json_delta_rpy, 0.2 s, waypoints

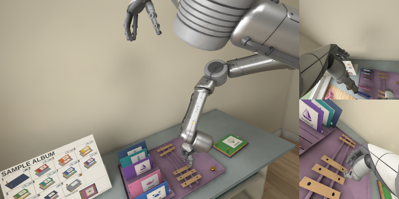R 586 45 47, -1 0 -100, 77 -64 0, 25, tips 15 30 134, 25 71 136, 6 71 135, -11 72 132. L 691 76 706, 0 0 -100, -100 0 0, 104, tips 9 10 133, 25 -112 135, 6 -113 135, -11 -113 131. Base. Camera 379 609 690, 51 -77 -38, -86 -48 -18

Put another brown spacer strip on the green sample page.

{"right": {"position": {"x": -0.4, "y": -0.6, "z": -15.0}, "rotation": {"roll": 0.1, "pitch": -0.5, "yaw": 0.0}, "thumb": {"thumb_x": 0.0, "thumb_y": 0.2, "thumb_z": -0.1}, "index": {"index_x": -0.4, "index_y": -0.8, "index_z": 0.0}, "middle": {"middle_x": 0.0, "middle_y": -0.8, "middle_z": 0.0}}, "left": {"position": {"x": 0.1, "y": 0.2, "z": 0.0}}}
